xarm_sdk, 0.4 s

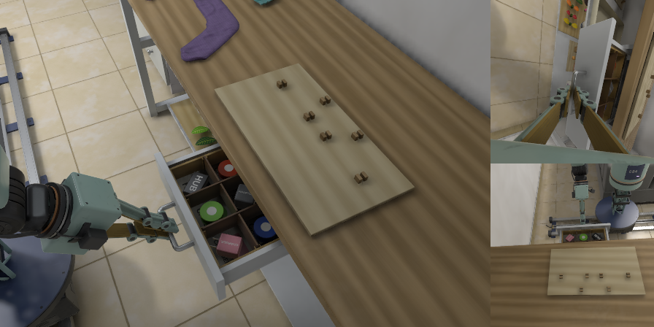R 532 -419 38, 64 0 -77, 77 0 64, 11. Base. Camera 495 -850 755, 30 55 -78, 88 -47 0
arm.set_servo_cartesian([532.5, -418.6, 37.8, 140.0, 0.0, 89.8])
arm.set_gripper_position(51)
base.move(0.0, 0.0, 0.0)

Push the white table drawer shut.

arm.set_servo_cartesian([628.1, -419.9, 37.6, 136.5, 0.0, 89.3])
arm.set_gripper_position(0)
base.move(0.1, -0.1, 0.0)
